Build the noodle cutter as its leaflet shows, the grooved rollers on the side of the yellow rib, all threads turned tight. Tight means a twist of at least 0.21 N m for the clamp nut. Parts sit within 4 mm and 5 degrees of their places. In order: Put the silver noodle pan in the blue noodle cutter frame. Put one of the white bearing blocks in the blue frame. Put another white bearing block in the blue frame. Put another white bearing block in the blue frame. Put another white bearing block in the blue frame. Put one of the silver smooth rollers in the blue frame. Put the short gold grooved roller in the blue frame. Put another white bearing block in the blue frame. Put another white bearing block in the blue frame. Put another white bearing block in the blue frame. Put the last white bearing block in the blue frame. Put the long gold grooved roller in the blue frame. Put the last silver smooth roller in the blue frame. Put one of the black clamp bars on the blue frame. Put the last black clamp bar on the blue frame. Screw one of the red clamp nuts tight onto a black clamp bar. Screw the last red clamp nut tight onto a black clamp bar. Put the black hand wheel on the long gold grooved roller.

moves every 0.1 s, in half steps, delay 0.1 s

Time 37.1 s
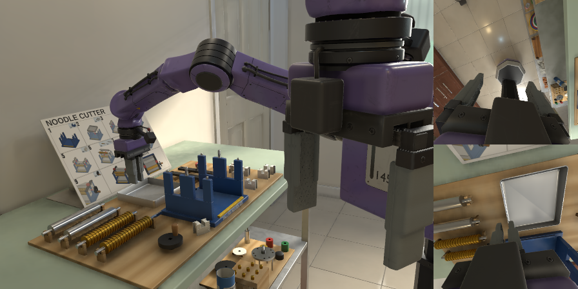C515 R436594499501600500551500586014e497509448 L524537317500600500453500588094e605486296

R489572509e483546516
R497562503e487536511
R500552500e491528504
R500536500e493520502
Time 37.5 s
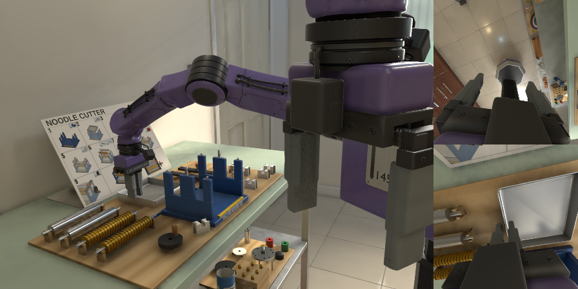C515 R434607501501600500551500586014e493519452 L524537317500600500453500588094e605485296

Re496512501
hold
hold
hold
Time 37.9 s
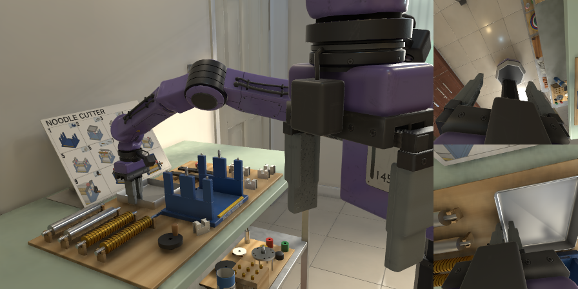C515 R434609500500600500551500586014e493520452 L524537317500600500453500588094e605485296

hold
R501482504
R503464505
R501444504
R503434505
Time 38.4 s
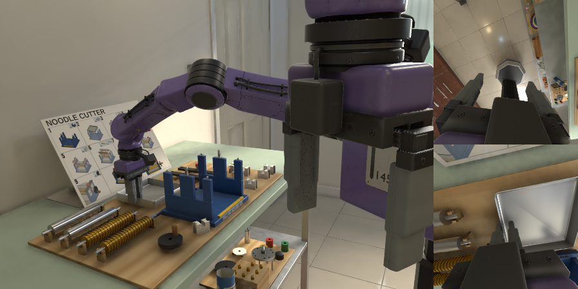C515 R434606501500600500551500586014e494518452 L523537317500600500453500588094e605485296

R501436504
R501446502
R499466502
R500482500
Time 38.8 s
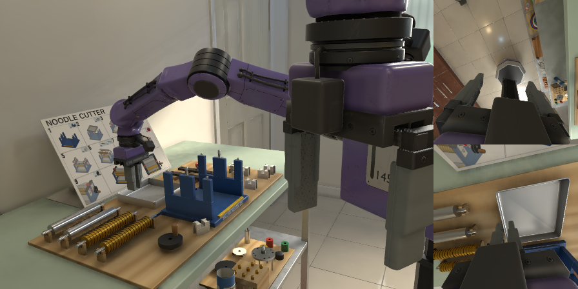C515 R434597502500600500551500586014e496513452 L524537317500600500453500588094e605485296

hold
hold
hold
R500518494e496512493
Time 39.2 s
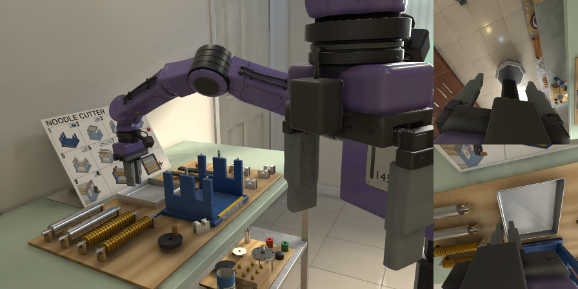C515 R434595502500600500551500586014e496512452 L524537317500600500453500588094e605485296

R499536487e493520490
R500554485e491528489
R499560487e490530493
R500558492e491530495
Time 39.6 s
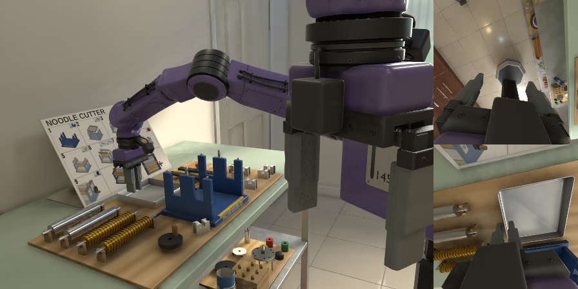C515 R434602500500600500551500586014e494516450 L524537317500600500453500588094e605485296

R501550496e491526504
R501534498e493520502
Re496512501
R500508500
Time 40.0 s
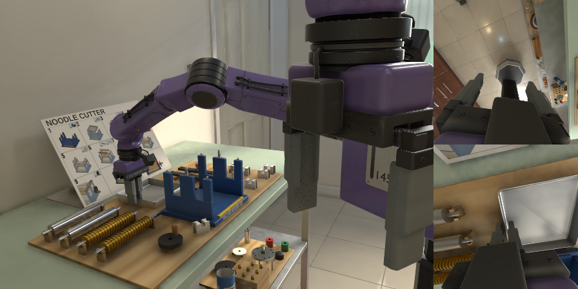C515 R434609499500600500551500586014e493520451 L524537317500600500453500588094e605485296

hold
hold
hold
R500500500498500499486
hold
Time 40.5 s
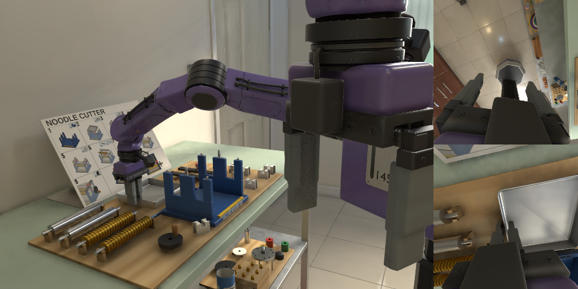C515 R434609499500600500551500586008e493520451 L524537317500600500453500588094e605485296

hold
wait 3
R500486500
R502462501500504500500
R506430500500518500500
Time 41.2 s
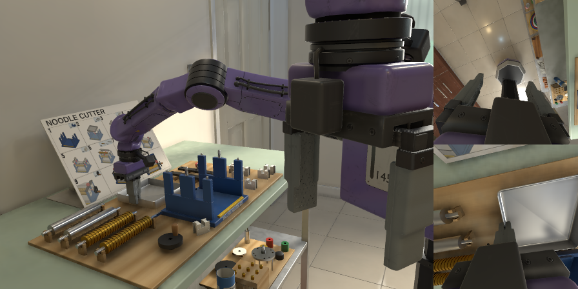C515 R434607499500600499551501586002e493519451 L523537317500600500453500588094e605485296

R515396500502542501500
R523372500502564501500e528430477
R529356502500584500500e532428474
R534354504501594498500
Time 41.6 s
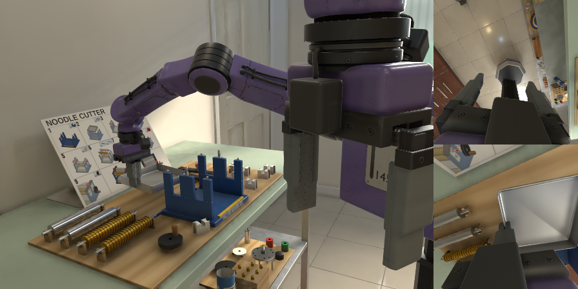C515 R436593499499600500569501572002e496511449 L524537317500600500453500588094e605485296

R543358504501600498500
R559378505501604498500
R584406505501604498500e546440457
R611440505499606498500e547450445
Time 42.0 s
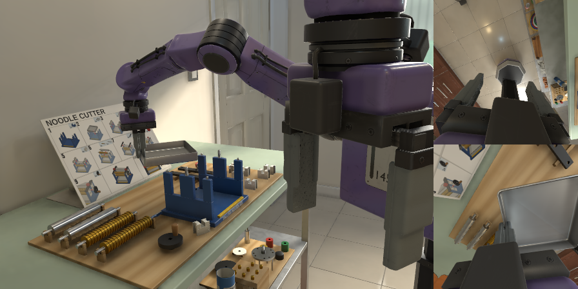C515 R444570500499600500598501519002e504498443 L524537317500600500453500588094e605485296

R631470507499604498500e547460439
R634498505499598498500e540474441
R623524506501586498500
R593540504501566498500
